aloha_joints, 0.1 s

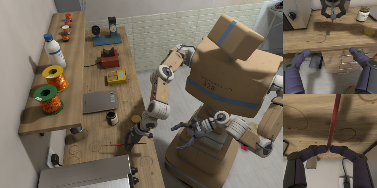R joints 107 -3 -122 38 -81 1 92, 603 -279 60, 33 -42 -85, 79 61 0, 2, tips 0 -12 130, 0 7 130. L joints 47 1 -39 112 -67 -60 170, 450 -76 102, 58 -66 -47, -75 -66 0, 92, tips 0 55 146, 0 -54 147. Torso joints 372. Camera 983 125 978, -56 -42 -71, -57 82 -3
[0.819, 0.025, -0.676, 1.956, -1.165, -1.042, 2.966, 0.73, 0.000, 0.055, 0.146, 0.000, -0.054, 0.147, 1.864, -0.048, -2.124, 0.655, -1.412, 0.020, 1.603, 0.02, 0.000, -0.012, 0.130, 0.000, 0.007, 0.130, 0.372]

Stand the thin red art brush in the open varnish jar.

[0.819, 0.024, -0.676, 1.956, -1.165, -1.042, 2.967, 0.74, 0.000, 0.055, 0.146, 0.000, -0.055, 0.146, 1.867, -0.035, -2.116, 0.679, -1.414, 0.009, 1.613, 0.00, 0.000, -0.010, 0.128, 0.000, 0.004, 0.129, 0.372]
